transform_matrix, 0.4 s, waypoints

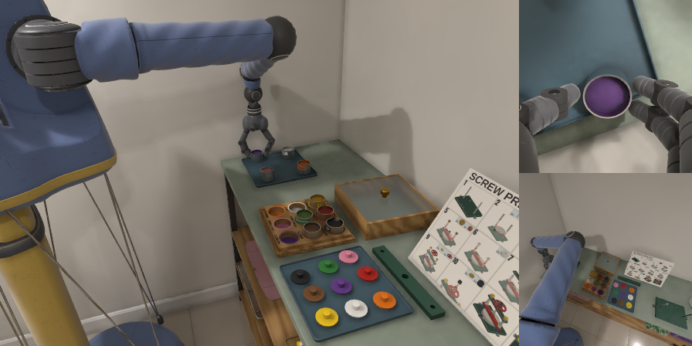R 806 31 50, 0 0 -100, -64 77 0, 57, tips 0 -41 176, 15 39 178, -15 39 178. Camera -100 -1162 749, 53 70 -47, 77 -63 -6
matrix: -0.766 -0.642 0.000 0.806 -0.642 0.766 0.002 0.031 -0.001 0.001 -1.000 0.050; gripper: 0.057; thumb: 0.000 -0.041 0.176; index: 0.015 0.039 0.178; middle: -0.015 0.039 0.178

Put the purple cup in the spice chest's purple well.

matrix: -0.769 -0.639 -0.002 0.806 -0.639 0.769 0.005 0.032 -0.002 0.005 -1.000 0.049; gripper: 0.043; thumb: 0.000 -0.033 0.176; index: 0.015 0.031 0.178; middle: -0.015 0.031 0.178
